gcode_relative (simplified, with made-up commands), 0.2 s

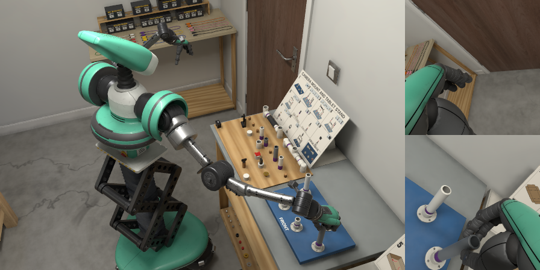R 102 -862 162, 2 -2 -100, 82 -58 3, 13, tips 15 34 124, 24 62 125, 6 61 125, -11 43 56, -22 42 51. L 533 157 307, 0 0 -100, -100 0 0, 96, tips 15 12 123, 21 -106 124, 4 -106 125, -12 -107 122, -28 -104 102. Base. Camera -707 -1075 1298, 55 51 -66, 63 -77 -7

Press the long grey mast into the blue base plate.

T1 G91 G1 X0.3 Y-0.2 Z-5.2 A0.0 B0.0 C0.0 S0.6
